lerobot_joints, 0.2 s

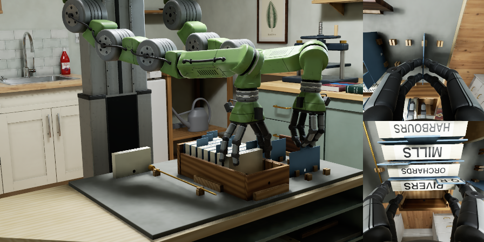R joints -18 55 13 26 142 114 70, 668 -2 106, 1 0 -100, 0 100 0, 126, tips 18 -74 146, 18 74 146, -18 56 150, -18 -57 150. L joints 4 46 24 26 146 119 -44, 682 215 108, 0 -11 -99, 100 0 0, 0, tips 18 7 147, 18 -9 147, -18 -8 148, -18 7 147. Torso joints 711. Base. Camera 1612 -866 446, -81 56 -19, 57 82 -3
{"right_j1.pos": -18.4, "right_j2.pos": 55.1, "right_j3.pos": 12.9, "right_j4.pos": 25.9, "right_j5.pos": 142.3, "right_j6.pos": 114.3, "right_j7.pos": 70.5, "right_grip.pos": 100, "right_thumb_x.pos": 18.4, "right_thumb_y.pos": -74.1, "right_thumb_z.pos": 145.5, "right_index_x.pos": 18.4, "right_index_y.pos": 74.2, "right_index_z.pos": 145.9, "right_middle_x.pos": -18.4, "right_middle_y.pos": 56.5, "right_middle_z.pos": 150.4, "right_ring_x.pos": -18.4, "right_ring_y.pos": -57.0, "right_ring_z.pos": 150.3, "left_j1.pos": 4.3, "left_j2.pos": 46.2, "left_j3.pos": 24.4, "left_j4.pos": 25.9, "left_j5.pos": 146.0, "left_j6.pos": 119.2, "left_j7.pos": -43.8, "left_grip.pos": 0, "left_thumb_x.pos": 18.3, "left_thumb_y.pos": 6.7, "left_thumb_z.pos": 147.5, "left_index_x.pos": 18.4, "left_index_y.pos": -8.9, "left_index_z.pos": 146.7, "left_middle_x.pos": -18.4, "left_middle_y.pos": -8.4, "left_middle_z.pos": 147.8, "left_ring_x.pos": -18.4, "left_ring_y.pos": 6.9, "left_ring_z.pos": 147.1, "t1.pos": 711.4, "forward.pos": 0.0, "left.pos": 0.0, "turn_left.pos": 0.0}

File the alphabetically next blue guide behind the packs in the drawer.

{"right_j1.pos": -18.4, "right_j2.pos": 55.2, "right_j3.pos": 13.0, "right_j4.pos": 25.8, "right_j5.pos": 142.2, "right_j6.pos": 114.5, "right_j7.pos": 70.4, "right_grip.pos": 100, "right_thumb_x.pos": 18.4, "right_thumb_y.pos": -76.1, "right_thumb_z.pos": 145.5, "right_index_x.pos": 18.4, "right_index_y.pos": 75.0, "right_index_z.pos": 146.2, "right_middle_x.pos": -18.4, "right_middle_y.pos": 72.0, "right_middle_z.pos": 147.4, "right_ring_x.pos": -18.4, "right_ring_y.pos": -71.9, "right_ring_z.pos": 147.3, "left_j1.pos": 4.3, "left_j2.pos": 46.1, "left_j3.pos": 24.5, "left_j4.pos": 25.9, "left_j5.pos": 146.0, "left_j6.pos": 119.3, "left_j7.pos": -43.7, "left_grip.pos": 0, "left_thumb_x.pos": 18.3, "left_thumb_y.pos": 2.4, "left_thumb_z.pos": 145.4, "left_index_x.pos": 18.4, "left_index_y.pos": -5.4, "left_index_z.pos": 144.7, "left_middle_x.pos": -18.4, "left_middle_y.pos": -2.0, "left_middle_z.pos": 144.7, "left_ring_x.pos": -18.4, "left_ring_y.pos": 2.5, "left_ring_z.pos": 145.1, "t1.pos": 711.4, "forward.pos": 0.0, "left.pos": 0.0, "turn_left.pos": 0.0}
